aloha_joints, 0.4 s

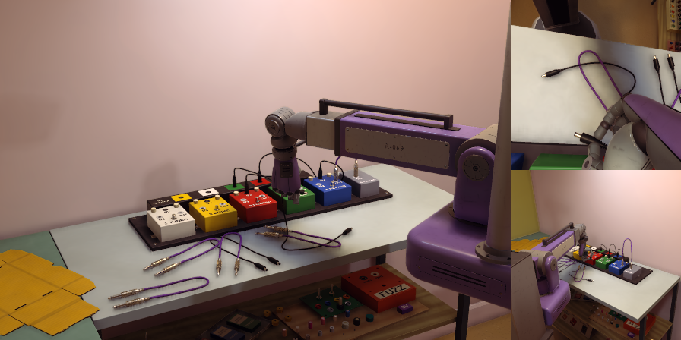R joints -2 89 69 -8 -89 -121, 603 -49 97, 32 -62 -72, -44 58 -69, 0, tips 18 36 105, 19 55 103, 7 33 70, -8 29 64, -17 31 56. Torso joints 649. Base. Camera -447 1348 797, 61 -71 -34, -76 -64 -2
[-0.032, 1.548, 0.069, -0.145, -1.560, -2.109, 0.00, 0.018, 0.036, 0.105, 0.019, 0.055, 0.103, 0.007, 0.033, 0.070, -0.008, 0.029, 0.064, -0.017, 0.031, 0.056, 0.649, 0.000, 0.000, 0.000]

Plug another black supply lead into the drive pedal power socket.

[-0.087, 1.557, 0.060, -0.147, -1.412, -1.862, 0.00, 0.020, 0.054, 0.093, 0.023, 0.040, 0.090, 0.007, 0.033, 0.070, -0.008, 0.029, 0.062, -0.017, 0.031, 0.057, 0.649, 0.000, 0.000, 0.000]
